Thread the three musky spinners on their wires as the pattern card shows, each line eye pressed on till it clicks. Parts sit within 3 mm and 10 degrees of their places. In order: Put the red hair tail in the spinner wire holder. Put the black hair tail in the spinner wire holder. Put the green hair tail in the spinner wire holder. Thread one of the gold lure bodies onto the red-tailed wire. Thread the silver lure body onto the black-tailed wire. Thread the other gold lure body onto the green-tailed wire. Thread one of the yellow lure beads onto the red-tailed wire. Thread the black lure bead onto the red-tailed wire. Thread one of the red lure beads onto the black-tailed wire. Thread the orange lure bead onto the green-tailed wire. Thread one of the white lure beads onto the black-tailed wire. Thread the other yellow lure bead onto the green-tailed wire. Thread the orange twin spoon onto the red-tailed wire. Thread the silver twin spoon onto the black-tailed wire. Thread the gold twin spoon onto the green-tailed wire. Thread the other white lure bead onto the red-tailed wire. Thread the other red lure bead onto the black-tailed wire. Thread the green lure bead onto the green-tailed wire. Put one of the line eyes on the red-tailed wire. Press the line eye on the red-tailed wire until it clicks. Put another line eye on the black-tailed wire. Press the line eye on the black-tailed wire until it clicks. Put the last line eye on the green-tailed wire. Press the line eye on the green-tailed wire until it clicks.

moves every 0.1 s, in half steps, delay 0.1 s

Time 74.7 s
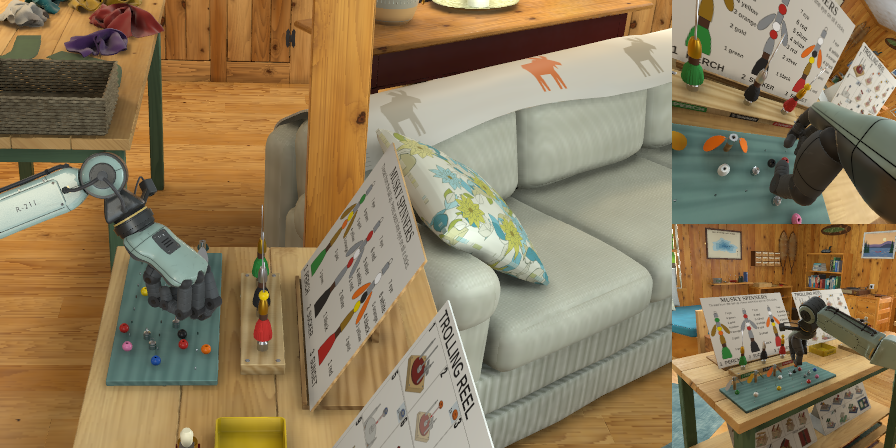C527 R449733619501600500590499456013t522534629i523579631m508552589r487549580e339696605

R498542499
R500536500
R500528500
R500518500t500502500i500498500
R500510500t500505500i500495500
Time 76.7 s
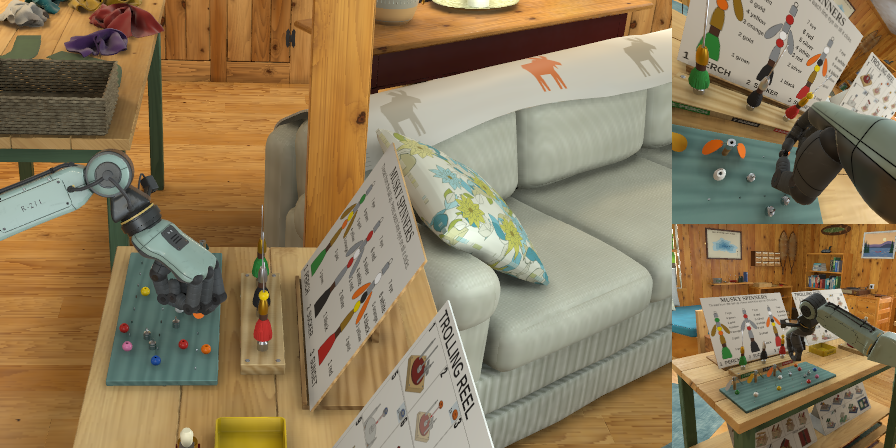C527 R455726619500600500595500469003t522539628i524569631m508552582r487550573e346693605

R556406491502468501500
R564410488502468501500
R569420481500470500500
R573436474500474500500
R572450471501478498500
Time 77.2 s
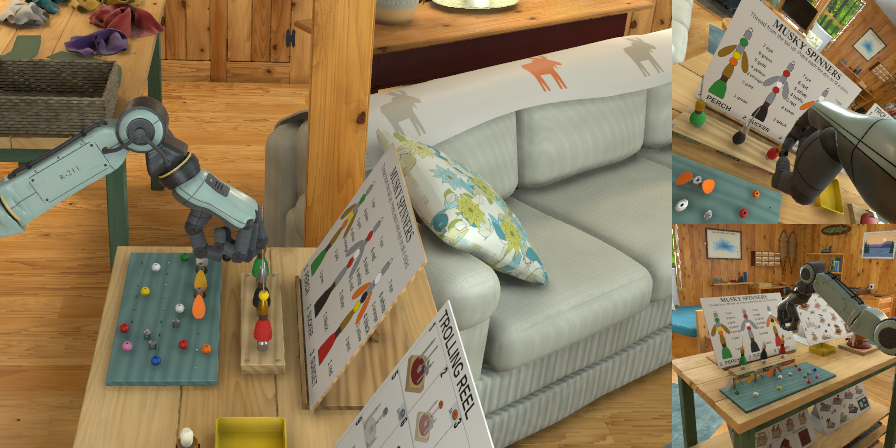C527 R472703615499600500600501498003t522539628i524569631m508553581r487550572e368681602

R559466475501486498500
R538480482501494498500
R518492491
R504498498
hold
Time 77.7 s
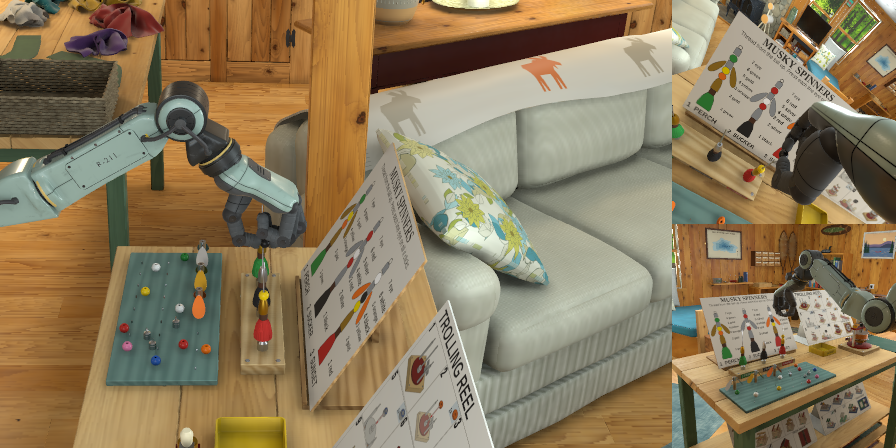C527 R483696610499600500600501507003t522539628i524569631m508553581r487550572e376675599

hold
hold
R498514499499500494500
R498528499500498490500
R496532499502500491500
